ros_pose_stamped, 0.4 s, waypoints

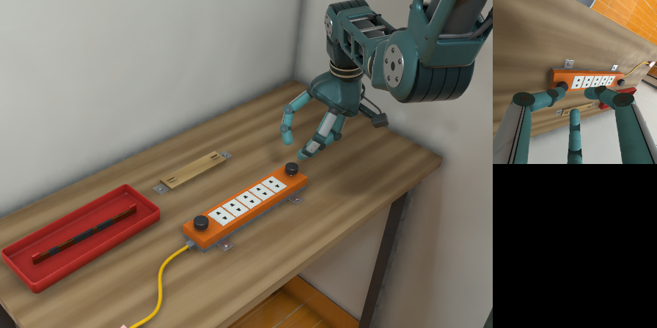R 392 -116 98, 13 50 -86, 21 83 52, 36, tips 0 -26 151, 23 13 152, -23 13 151. Base. Camera -174 577 733, 57 -56 -61, -67 -74 5
pose: {position: {x: 0.3920, y: -0.1163, z: 0.0980}, orientation: {x: 0.120, y: 0.956, z: 0.266, w: 0.035}}
gripper: {position: 0.0364}
thumb: {thumb_x: 0.0000, thumb_y: -0.0263, thumb_z: 0.1515}
index: {index_x: 0.0228, index_y: 0.0131, index_z: 0.1515}
middle: {middle_x: -0.0234, middle_y: 0.0135, middle_z: 0.1514}
base: {forward: 0.0000, left: 0.0000, turn_left: 0.000}

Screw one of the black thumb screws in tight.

pose: {position: {x: 0.4021, y: -0.1144, z: 0.0817}, orientation: {x: -0.274, y: 0.955, z: 0.111, w: -0.030}}
gripper: {position: 0.0395}
thumb: {thumb_x: 0.0000, thumb_y: -0.0282, thumb_z: 0.1519}
index: {index_x: 0.0240, index_y: 0.0140, index_z: 0.1524}
middle: {middle_x: -0.0240, middle_y: 0.0138, middle_z: 0.1525}
base: {forward: 0.0001, left: 0.0000, turn_left: 0.000}
